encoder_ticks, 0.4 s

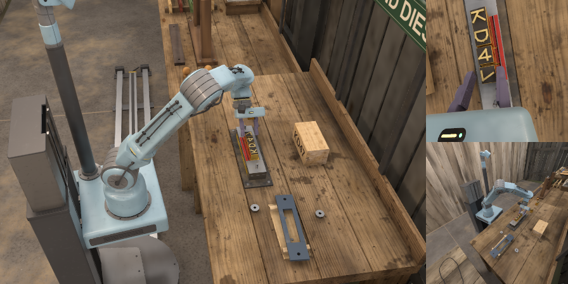R joints 18 38 56 103 -94 116 -65, 506 40 75, -9 -64 -77, -99 13 1, 38. Torso joints 398. Base. Camera 82 -1012 1084, 21 70 -68, 96 -28 0
2255,2485,2681,3222,977,3367,1312,38,398,0,0,2048

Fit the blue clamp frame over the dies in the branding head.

2353,2423,2698,3230,980,3360,1225,72,397,0,0,2048
